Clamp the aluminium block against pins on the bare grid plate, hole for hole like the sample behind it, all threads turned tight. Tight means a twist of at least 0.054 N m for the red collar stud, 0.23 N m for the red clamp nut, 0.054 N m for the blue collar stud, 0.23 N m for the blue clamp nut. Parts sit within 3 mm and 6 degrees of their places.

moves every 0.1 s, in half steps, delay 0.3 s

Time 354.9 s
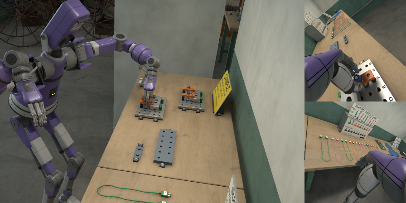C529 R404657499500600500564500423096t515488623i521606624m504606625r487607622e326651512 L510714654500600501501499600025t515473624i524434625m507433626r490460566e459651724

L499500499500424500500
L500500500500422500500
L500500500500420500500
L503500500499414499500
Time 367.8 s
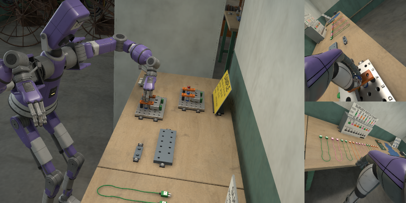C529 R404657499500600500564500423096t515488623i521606624m504606625r487607622e325651512 L510714654500600501531499595009t516465624i524442625m506440625r490457556e464651719

L501500496500604500500
L501500496501602501500e538492416
L500500497501602501500
L500500497501600501500t494481493i498509497e522490436
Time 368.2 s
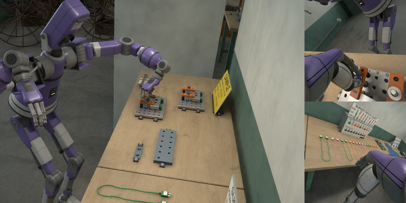C529 R404657499500600500564500423096t515488623i521606624m504606625r487607622e325651512 L510714654501600500584499555009t517465624i524442625m506441625r490457556e473651706

L498500496501602501500
L499498499501584501500t491481493
L499498501501544501500t495483494m501506498e502490486
Lt495481493i498511496m501506497
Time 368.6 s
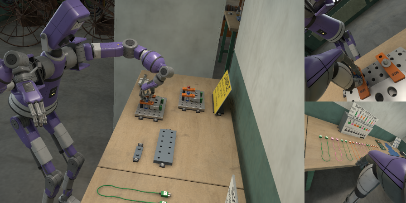C529 R404657499500600500564500423096t515488623i521606624m504606625r487607622e326651512 L511715653500600499596500472008t516465624i524441625m505443624r490457556e480649688

hold
Lt494481493
L499500504501498499500t497489497i498506498m500503499
L499500504501496499500t500499500i499500500m500501500
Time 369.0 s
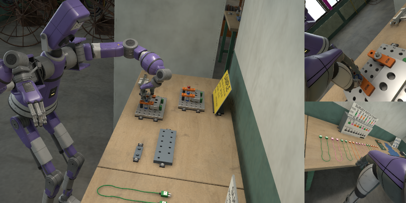C529 R404657499500600500564500423096t515488623i521606624m504606625r487607622e326651512 L510714653500600499589500454008t517465624i525440626m505444625r490457556e481648686

L500500503501494501500t500501500i500499500m500499500
L500500503501494501500t500501500i500498500m500498500
L500500503500476500500t500501499i500498500m500497500
L500500503500438500500t500502499i500497500m500496500
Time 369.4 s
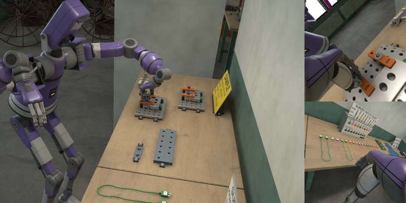C529 R404657499500600500564500423096t515488623i521606624m504606625r487607622e326651512 L510714653500600499589500455010t517466625i524439626m505444625r490457556e480647686

L500500503500410500500t499508499i500493499m500490500r500501503e491506535
L500500503500400500500m501488500r500503506
L500498500500398500500i499496500m501492501r500503507
L500500500499398501500t499502501m501498501r500501505e470504573
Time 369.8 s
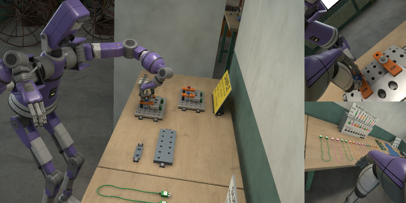C529 R404657499500600500564500423096t515488623i521606624m504606625r487607622e326651512 L510715654500600500599500484016t517469624i525436626m505440625r490457556e480649688

L500500500499400501500r500500504
L500500500499398501500
L500496500499400501500t500499500e447500581
L499498501499402501500r500500501
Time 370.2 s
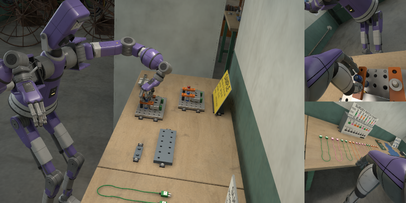C529 R404657499500600500564500423096t515488623i521606624m504606625r487607622e326651512 L510715654500600501577499564030t515476625i524431626m506431626r490460564e473650705

L500500500499402499500
L500500500499402499500
L500498500497406500500
L500498500497416500500
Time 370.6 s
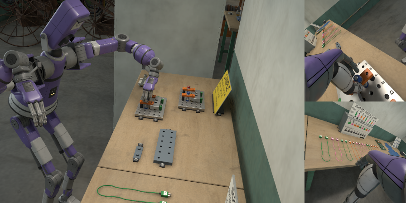C529 R404657499500600500564500423096t515488623i521606624m504606625r487607622e325651512 L510715654500600501513499599029t515475625i524431626m506431626r490460566e461651722

L499500499500424500500
L499500499500424500500
L500500500500424500500
L501500501500422500500
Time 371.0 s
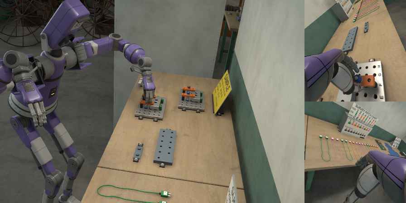C529 R404657499500600500564500423096t515488623i521606624m504606625r487607622e325651512 L510714654500600500456500590029t515475625i524431626m506431626r490460566e453653729

L503500500500416500500
L503498500499416499500
L502478504499444499500
L502460510500476500500
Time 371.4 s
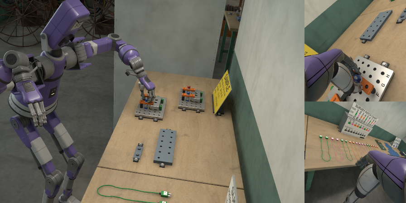C529 R404657499500600500564500423096t515488623i521606624m504606625r487607622e325651512 L510714654499600500414499551029t515475625i524431626m506431626r490460566e451654731

L504466525501482501500
L503482535500476500500
L503494527500482500500
hold
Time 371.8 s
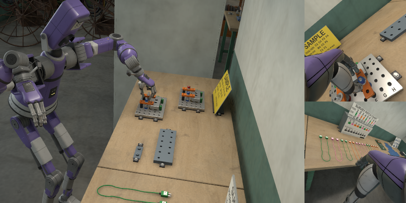C529 R404657499500600500564500423096t515488623i521606624m504606625r487607622e325651512 L511708656500600500401500515029t515475625i524431626m506431626r490460566e454653729

L500500500
hold
hold
hold
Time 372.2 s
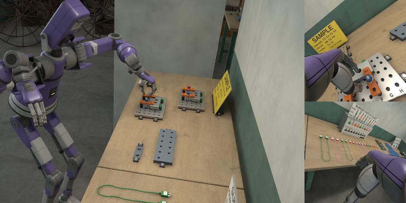C529 R404657499500600500564500423096t515488623i521606624m504606625r487607622e325651512 L511707660500600499400500507029t515475625i524431626m506431626r490460566e452653730

L503504524500484500500
L504510549500468500500
L505512558500464500500
L506510556500466500500
L508510558500464500500
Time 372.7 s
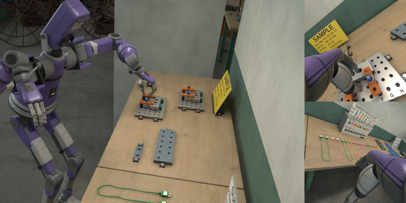C529 R404657499500600500564500423096t515488623i521606624m504606625r487607622e325651512 L511708663500600500400500499029t515475625i524431626m506431626r490460566e451654731

L506510556500464500500
L506510556501464501500
L506510556501466501500
L505510558501464499500
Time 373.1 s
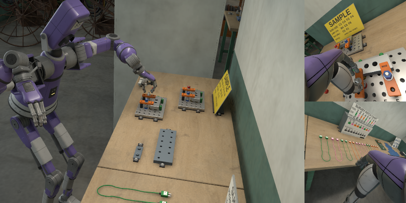C529 R404657499500600500564500423096t515488623i521606624m504606625r487607622e325651512 L512710674500600499403500475029t515475625i524431626m506431626r490460566e448655733

L503510556501464499500
L505510558500464500500
L507510555500466500500
L506512556501464501500
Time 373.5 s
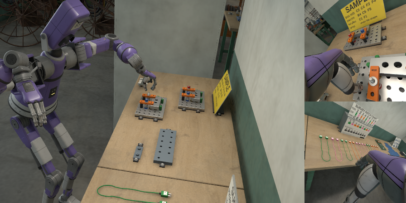C529 R404657499500600500564500423096t515488623i521606624m504606625r487607622e325651512 L514712687500600499413500450029t515475625i524431626m506431626r490460566e445655734

L505510558501464501500
L506510556500466500500
L506510556500466500500
L505510558501464499500
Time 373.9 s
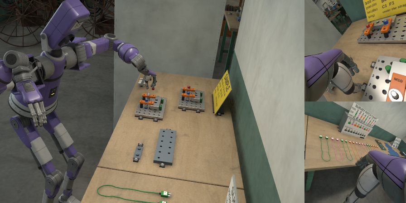C529 R404657499500600500564500423096t515488623i521606624m504606625r487607622e325651512 L515715700500600500430499428029t515475625i524431626m506431626r490460566e444656735

L506510556501464499500
L506510556501464501500
L506510553501466501500
L506512553500466500500
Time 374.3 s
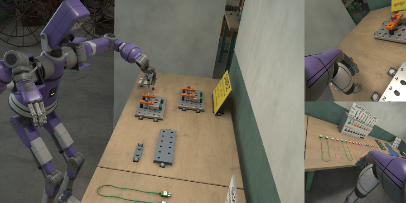C529 R404657499500600500564500423096t515488623i521606624m504606625r487607622e325651512 L516717714500600499456500410029t515475625i524431626m506431626r490460566e444656735

L504514552500466500500
L504524538500476500500
L501532520501490499500
L500522508501496499500
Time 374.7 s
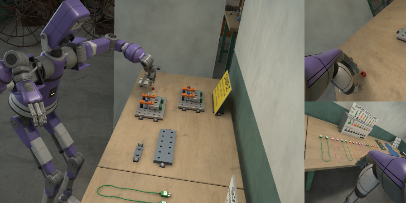C529 R404657499500600500564500423096t515488623i521606624m504606625r487607622e325651512 L518719725500600499477499403029t515475625i524431626m506431626r490460566e446656734

hold
hold
L510510501
L518520500
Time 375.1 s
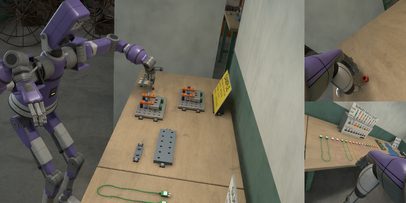C529 R404657499500600500564500423096t515488623i521606624m504606625r487607622e325651512 L518725730500600500489500401029t515475625i524431626m506431626r490460566e448656733

L518528500
L511528502
L504522501
L500516500
